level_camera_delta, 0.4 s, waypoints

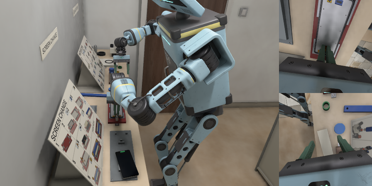R -88 635 1454, 8 94 -34, -97 -1 -25, 76. L -91 715 1074, -1 100 1, 99 1 12, 6. Base. Camera 1518, 3 48 88, 100 -6 0

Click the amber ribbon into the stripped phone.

R498499500500500500500 L500496500499500498524 B500500500
